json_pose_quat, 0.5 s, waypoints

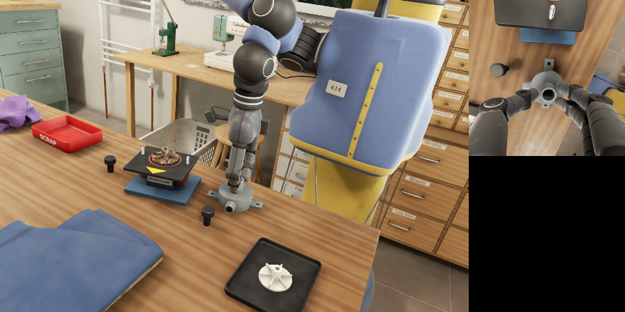R 667 -80 868, -4 -2 -100, -94 -35 4, 30, tips 0 -27 177, 15 26 178, -15 26 178. Camera 1272 257 1285, -77 -45 -46, -55 83 11
{"arm": {"position": [0.667, -0.080, 0.868], "rotation": [0.018, 0.822, -0.569, -0.009], "gripper": 0.030, "thumb": [0.000, -0.027, 0.177], "index": [0.015, 0.026, 0.178], "middle": [-0.015, 0.026, 0.178]}}

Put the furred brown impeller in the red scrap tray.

{"arm": {"position": [0.686, -0.127, 0.948], "rotation": [0.018, 0.826, -0.564, -0.010], "index": [0.015, 0.027, 0.178]}}
